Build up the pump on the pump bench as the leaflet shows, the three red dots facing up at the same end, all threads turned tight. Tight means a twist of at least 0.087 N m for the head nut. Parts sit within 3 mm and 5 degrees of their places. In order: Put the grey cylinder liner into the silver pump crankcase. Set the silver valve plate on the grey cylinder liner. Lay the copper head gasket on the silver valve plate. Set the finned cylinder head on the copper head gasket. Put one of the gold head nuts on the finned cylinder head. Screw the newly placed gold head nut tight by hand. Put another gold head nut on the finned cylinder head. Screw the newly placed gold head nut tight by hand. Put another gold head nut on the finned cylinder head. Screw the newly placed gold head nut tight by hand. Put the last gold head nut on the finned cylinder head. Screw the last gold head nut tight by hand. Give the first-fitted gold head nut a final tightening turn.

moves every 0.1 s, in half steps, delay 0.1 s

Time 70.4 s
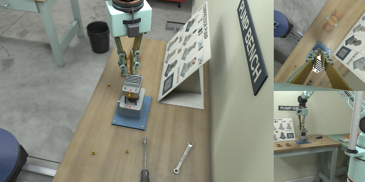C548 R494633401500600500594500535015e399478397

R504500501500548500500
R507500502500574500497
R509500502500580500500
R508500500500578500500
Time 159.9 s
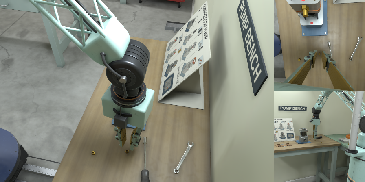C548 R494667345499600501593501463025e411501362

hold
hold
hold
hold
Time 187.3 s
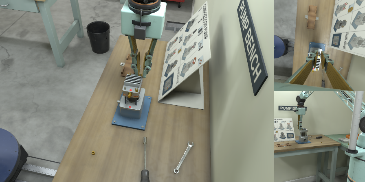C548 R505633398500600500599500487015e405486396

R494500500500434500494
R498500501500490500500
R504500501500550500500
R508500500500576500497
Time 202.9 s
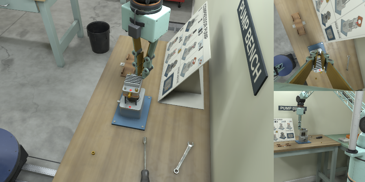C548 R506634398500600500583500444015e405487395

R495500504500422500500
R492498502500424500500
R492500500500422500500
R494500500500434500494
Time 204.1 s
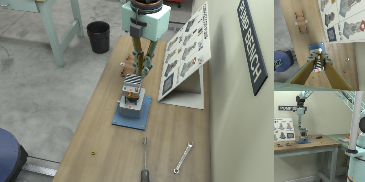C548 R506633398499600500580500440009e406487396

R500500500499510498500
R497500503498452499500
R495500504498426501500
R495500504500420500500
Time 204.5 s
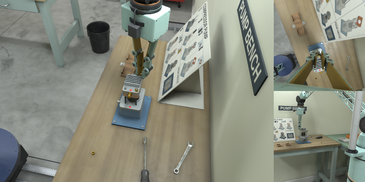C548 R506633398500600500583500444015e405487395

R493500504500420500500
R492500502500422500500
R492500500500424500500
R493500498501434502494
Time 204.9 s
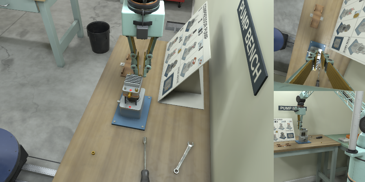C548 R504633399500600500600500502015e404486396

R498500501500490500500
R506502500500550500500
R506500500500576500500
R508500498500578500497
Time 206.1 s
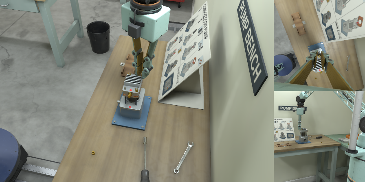C548 R506634398500600500583500445015e406487395

R494498502500422500500
R492500502500422500500
R494502500500422500500
R494500500500428500500
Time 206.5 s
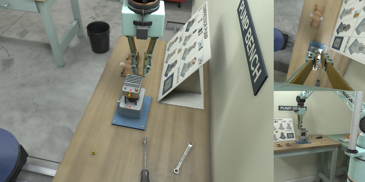C548 R504634398500600500600500502015e405486396

R496500499500456500500
hold
hold
hold
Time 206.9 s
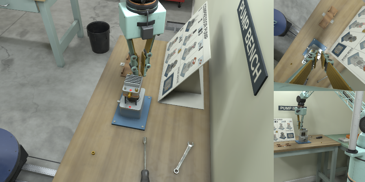C548 R504634398500600500596500529015e404485396

R502498501500534500494
R506500500500566500500
R508500500500578500500
R508500498500578500497
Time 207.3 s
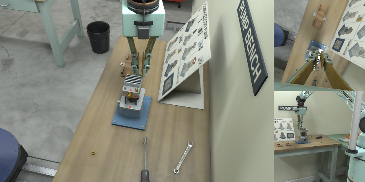C548 R504633398500600500600500497010e404485396

R508500498500578500500
R505500496501578498500
R505500496501576498500
R505500495499566498505
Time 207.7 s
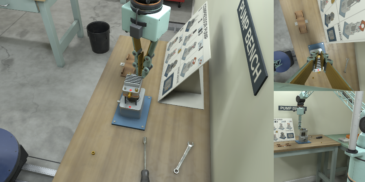C548 R506633398500600500580500440010e406487395

R500500500498510499500
R495500504499450498500
R495500504500426500500
R494500502500422500500
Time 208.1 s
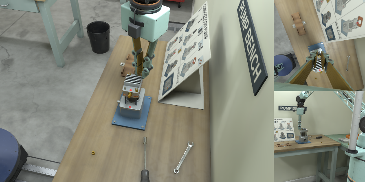C548 R506633398500600500583500445015e405487395

R495500504500422500500
R492500502500422500500
R492500500500422500500
R494500500500434500494
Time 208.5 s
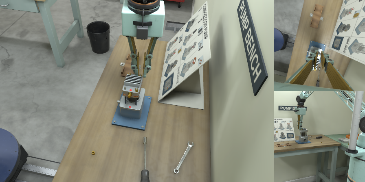C548 R504634398500600500600500502015e404486396

R500500500500490500500
R504502501501550502500
R506502500501574502500
R508500500500578500497
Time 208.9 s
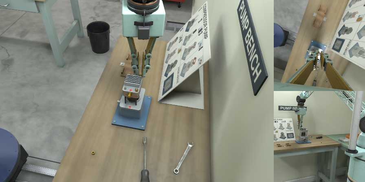C548 R504633398500600500600500497010e404486396

R508500498499578498500
R507500496499578498500
R505500496499578498500
R505500496499566498505
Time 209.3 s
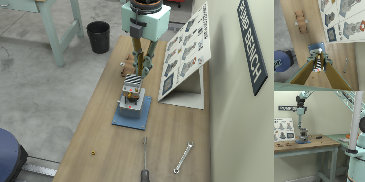C548 R506633398499600500580500441009e406487396

R500500500499510498500
R497500503500452500500
R493500504500426500500
R495500504500422500500
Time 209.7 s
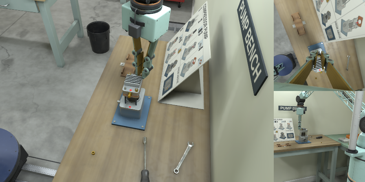C548 R506633398500600500583500444015e406487395

R492498502500422500500
R494500502500422500500
R494500500500422500500
R494500500500434500494
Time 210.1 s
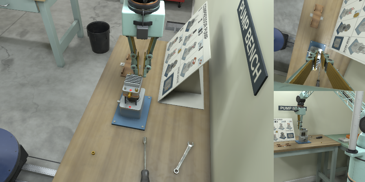C548 R504633398500600500600500502015e405486396

R498500501500490500500
R504500501500548500500
R508502500501574502497
R508502500502580499500
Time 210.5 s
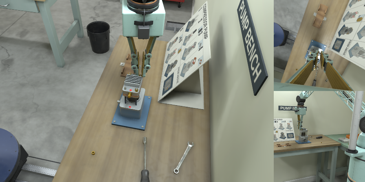C548 R504633398500600499600500497010e404485396

R508502498501578498500
R507502496499578498500
R505502496499578498500
R505502496499566498505
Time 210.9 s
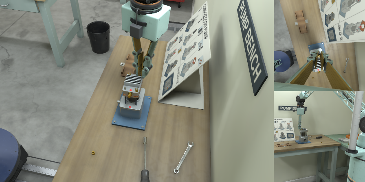C548 R506633398499600500581500441010e406487395

R500502500499512498500
R497502503500452500500
R493502504500424500500
R495500504500422500500
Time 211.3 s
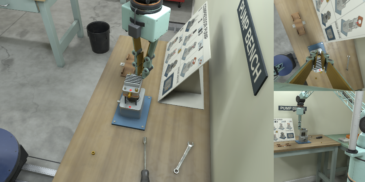C548 R506634398500600500583500445015e406487396

R492498502500422500500
R494498502500422500500
R492500500500422500500
R494500500500434500494
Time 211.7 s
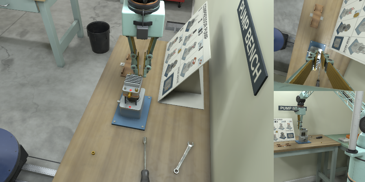C548 R504633398500600499600500502015e405486396

R500500500500490500500
R504500501501550502500
R508500500501574502500
R508502498500578500497
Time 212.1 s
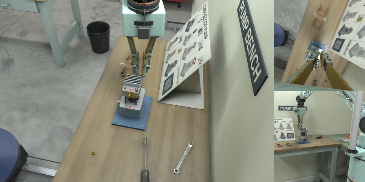C548 R504633399499600500600500497011e404486396

R508502498501580498496
R508500498501580498500
R505500496499578498500
R505500495499572498500
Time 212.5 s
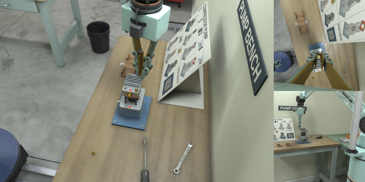C548 R506633398499600500580501440010e406487395

R501500498499542498500
R499500498500514500500
hold
hold
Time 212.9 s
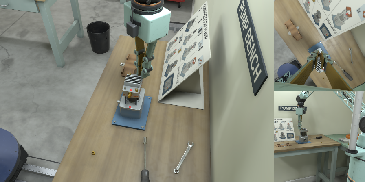C548 R507633397500600500561500421010e406487395

R497500503500466500505
R495500505500432500500
R493500506500422500500
R495500504500422500500
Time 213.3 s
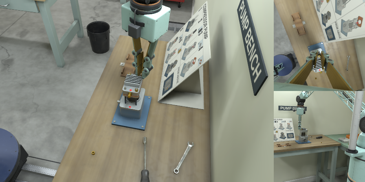C548 R506634398500600500584500445015e405487395

R494500502500422500500
R492500502500422500500
R492500500500424500500
R493500498500430500500
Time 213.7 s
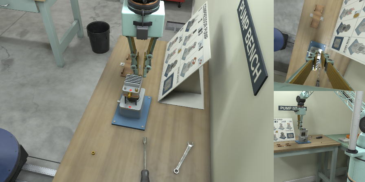C548 R504633399500600500600500502015e404486396

R496500499500456500500
hold
hold
hold
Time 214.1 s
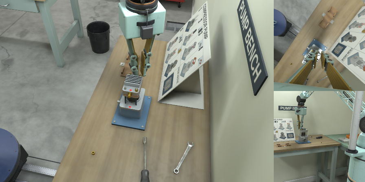C548 R503633398501600500596499529015e404485396

R500500500501500502485
hold
hold
hold
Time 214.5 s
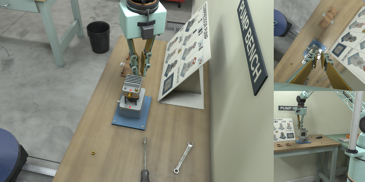C548 R503633398500600500596500529010e404485396

hold
hold
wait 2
R502500499500522500500
R504500501498546501500
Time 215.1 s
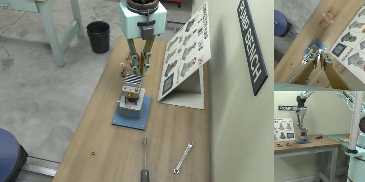C548 R504633398500600500596500527009e404485395

R506500500500552500500
R504500501499548498500
R502500499501530496500
R500500500499510498500
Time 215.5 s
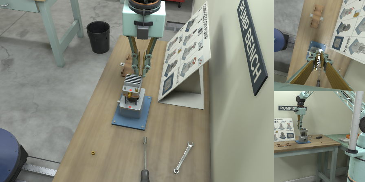C548 R505633399500600500600500491009e405486396

hold
hold
R502500499500522500500
R504500499500546500500
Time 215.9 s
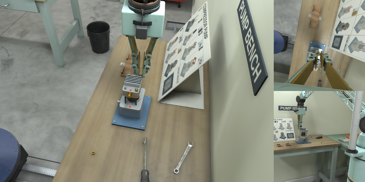C548 R505633399500600500599500487009e405486396

R505500496500554500500
R503500497500548500500
R502500499499530498500
hold
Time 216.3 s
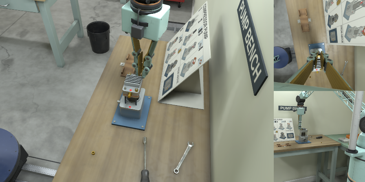C548 R506633398499600500588501453010e406487395

hold
R500500500502500499510
R500500500502500499505
hold
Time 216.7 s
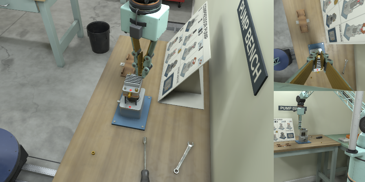C548 R506633398501600500587500451011e405486395

hold
hold
hold
R500494500
R500466500
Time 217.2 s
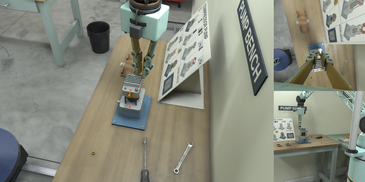C548 R506633398500600500587500451015e405486395

R499434496
R496414478500498500500
R492420457499494502503
R486468427501490502500
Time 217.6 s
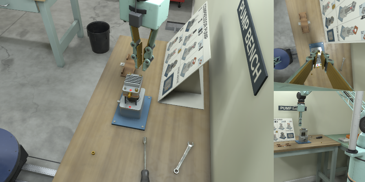C548 R505621396501600500588499452015e400480394

R482520407501488502504
R480554398501490502500
R481560403501490502500
R479560404498488501500
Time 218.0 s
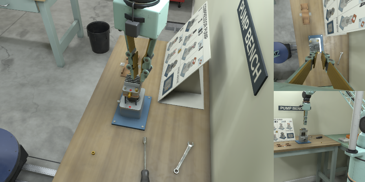C548 R502622378500600500591500459019e399479384

R481562403498488499503
R480562406498488499500
R482564407498488501500
R483572417498490501500
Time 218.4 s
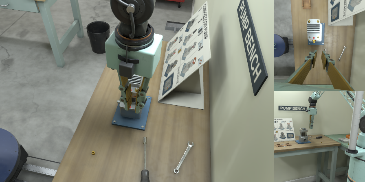C548 R498635357500600501595500468022e401484371

R486586429498492499500
R490598449498494499500
R493602469
R496590487
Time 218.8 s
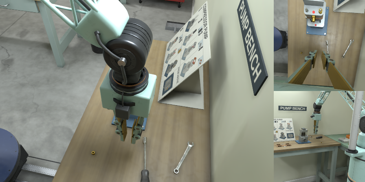C548 R495653341499600502597501474022e407494361

R499566496
R501534502
R501512502
hold
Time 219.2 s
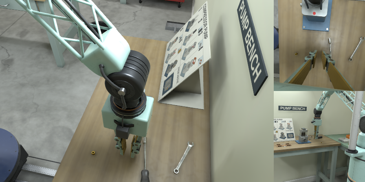C548 R495669339499600501597501474022e411503358

hold
hold
R460494499500494500500
R416490498500486500500
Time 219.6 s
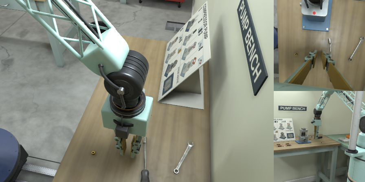C548 R494669339500600500597500474022e411502359

R389482496499484498500
R385486497500484500500
R403502496501486504500
R432516496502490506500
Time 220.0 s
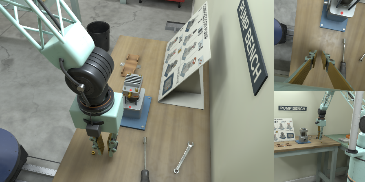C548 R473666338502600500599498485022e402488357

R466518499
R488506501
hold
R502500499499500502500
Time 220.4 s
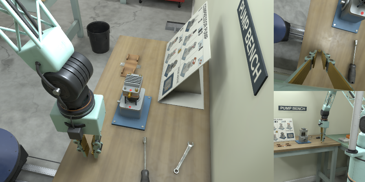C548 R464668338501600500599499490022e399486356

hold
hold
R498512501500498500500
R498522501
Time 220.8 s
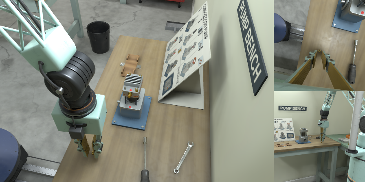C548 R464668338500600500599500490022e400486356

R500528500500498500500
R500522500
R500514500
hold
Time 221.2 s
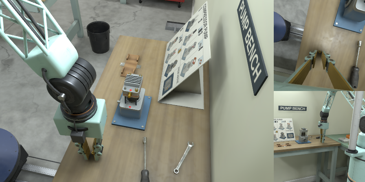C548 R464674338500600500600500491022e402490355

hold
R500500500500500500485
hold
hold
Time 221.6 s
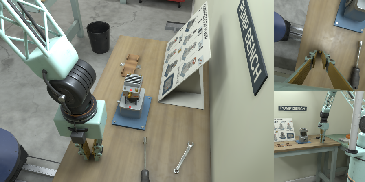C548 R464674338500600500600500491020e402490355

hold
hold
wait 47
R508466514500498500500
R519430530500496500500
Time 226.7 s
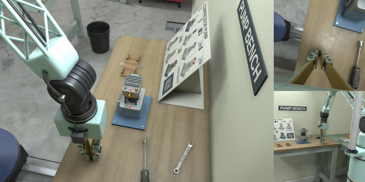C548 R464674338500600500600500491010e403490355

R532410549500494500500
R544412562501492502500
R552414573501490502500
R552414575501490502500
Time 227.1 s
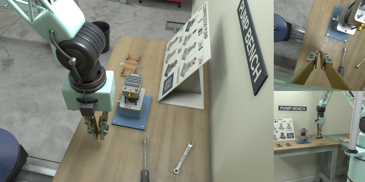C548 R472654350500600500600500497010e397480364

R554416574500490500500
R555416576502490499500
R552420575502490499500
R550432569502492501500
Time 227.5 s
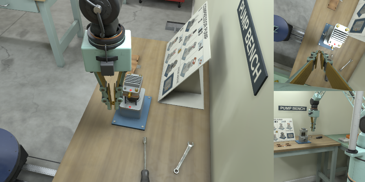C548 R483636366500600499600500504010e394474376

R541466559502492501500
R530502541502494499500
R516514520
hold
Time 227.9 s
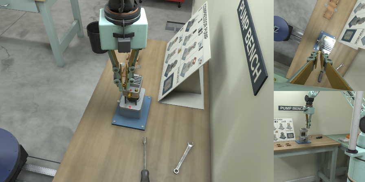C548 R491630378499600499600501509010e396475384

R500498500
hold
hold
hold
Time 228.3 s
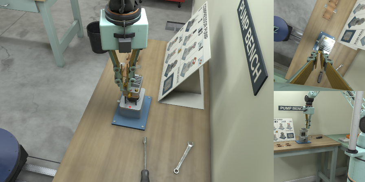C548 R491630378500600500600500509010e396475384

R500502500
R499504498
R501506498
R502506499
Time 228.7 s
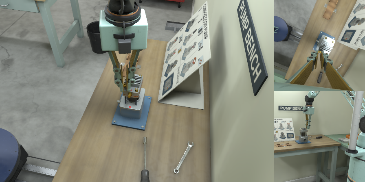C548 R491631378500600500600500509010e396475384

R500506500
R500506500
R500506500
R500508500
